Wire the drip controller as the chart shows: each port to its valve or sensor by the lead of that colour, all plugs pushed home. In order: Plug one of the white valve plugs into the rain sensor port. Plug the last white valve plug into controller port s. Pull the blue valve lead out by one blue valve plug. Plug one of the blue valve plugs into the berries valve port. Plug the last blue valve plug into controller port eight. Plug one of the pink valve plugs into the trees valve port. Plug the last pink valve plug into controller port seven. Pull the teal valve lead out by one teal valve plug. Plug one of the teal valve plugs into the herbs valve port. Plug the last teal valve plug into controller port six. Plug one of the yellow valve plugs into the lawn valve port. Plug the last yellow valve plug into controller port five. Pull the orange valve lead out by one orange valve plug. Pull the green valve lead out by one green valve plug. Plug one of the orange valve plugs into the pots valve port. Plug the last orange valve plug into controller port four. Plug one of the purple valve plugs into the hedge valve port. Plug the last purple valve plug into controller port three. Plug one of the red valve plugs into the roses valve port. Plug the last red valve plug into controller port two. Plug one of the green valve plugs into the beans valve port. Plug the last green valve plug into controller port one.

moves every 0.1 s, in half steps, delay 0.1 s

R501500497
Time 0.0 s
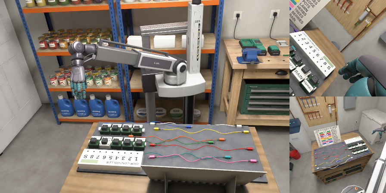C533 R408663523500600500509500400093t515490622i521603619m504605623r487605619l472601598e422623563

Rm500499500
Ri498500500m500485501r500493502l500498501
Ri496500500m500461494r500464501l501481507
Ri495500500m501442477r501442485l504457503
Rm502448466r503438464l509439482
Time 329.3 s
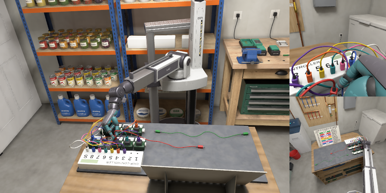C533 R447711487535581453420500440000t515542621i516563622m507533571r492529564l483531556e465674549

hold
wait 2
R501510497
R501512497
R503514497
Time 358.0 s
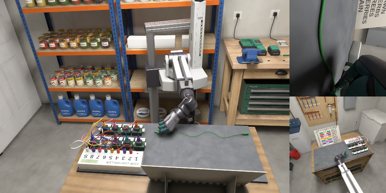C533 R505726509421557523473500404000t516542621i516563622m507535583r492530571l483531562e550693550

Rm500498496r500499496l500500497
Rr500499496
R500496500
R500486500m500499496r500500497l500500499
R497468499497502497500
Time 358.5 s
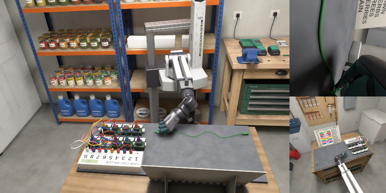C533 R505726509421557523473501404000t516542621i516563622m506535582r492528566l483531558e550693550

R497450499492504490500
R496438499487508481500m501499496r500501498
R494436500483510476500
R489434500482510473500m501499496r500501498
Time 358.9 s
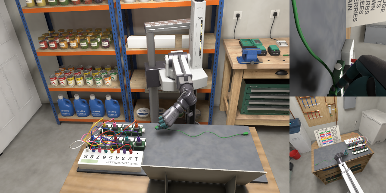C533 R505717509426564522470498405000t516542621i516563622m506535579r492528565l483531557e548683550

R487436500481510471500m500499496
R479438501479512471500
R471440502479512471500i506465485m500499496
R463446503479512471500
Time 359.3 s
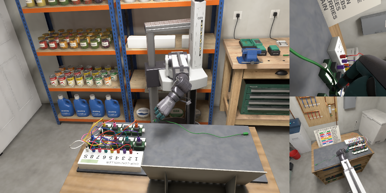C533 R503705509441579517463492408000t516542621i516563622m507534575r492529564l483531557e541668552

R455452504481512471500m500499496
R447460506481512471500
R441470506479512471500
R436480506480512473500
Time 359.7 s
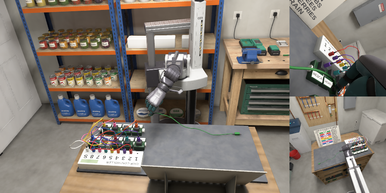C533 R495694510463593508451488414000t515542621i516563622m507533571r492529564l483531557e528656555

R434486505480512473500
R432494505479510471500
R432500507479510471500
R432502507479512471500
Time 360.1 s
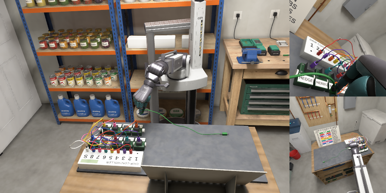C533 R482691511484599496442487420000t515542621i516563622m507533570r492529564l483531557e511652559

R434506507479512471500
R436512506479512471500
R437518508479512471500
R441528506479512471500
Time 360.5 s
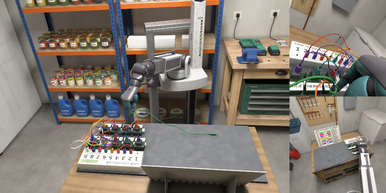C533 R468692512504598482433490427000t515542621i516563622m507533570r492529564l483531557e494654564

R449538506480512473500
R463548505480512473500
R481552505479512471500
R491546503482510473500
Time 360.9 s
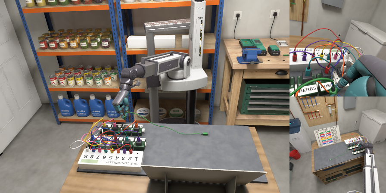C533 R458700513522592467425494434000t515542621i516563622m507533570r492529564l483531557e481662570

R496534501486508479500
R500520500491506486500
R502508499
hold
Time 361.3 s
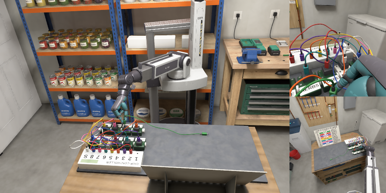C533 R457707513533584456421500439000t515542621i516563622m507533570r492529564l483531557e477671574

R499500498500500500500
hold
hold
R504504499497500499500
R504508501
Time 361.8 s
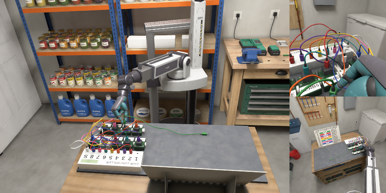C533 R458707513534582455420500440000t515542621i516563622m507533570r492529564l483531557e477671574

R504508501497500499500
R504508501497500499500
R502508499
R499508498t507533480
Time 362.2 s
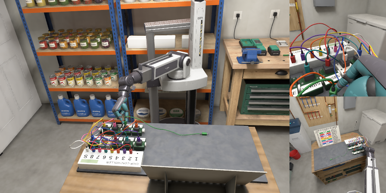C533 R458709513535581453420500440000t515542621i516563622m507533570r492529564l483531557e477673575

R499508498
R501508497
R501508497
R501508497
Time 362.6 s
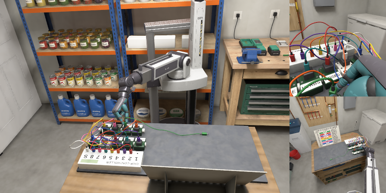C533 R458710513535581453420500440000t516542621i516563622m507533570r492529564l483531557e477675575

R501508497
R501510497
hold
Rt503532480
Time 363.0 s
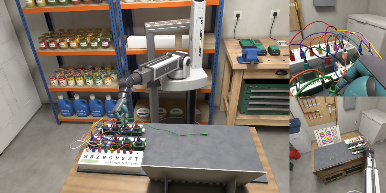C533 R458711513535581453420499440000t518542621i516563622m507533570r492529564l483531557e477675575

R503506497
hold
hold
R504508499
R506510498
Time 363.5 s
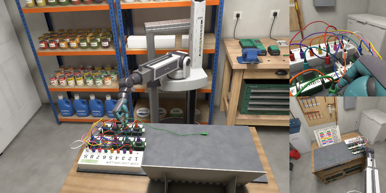C533 R458711513535581453420499440000t518543621i516564622m507533570r492529564l483531557e477676575

R506512498
Rt502531481i507464484
R503510497
R503510497
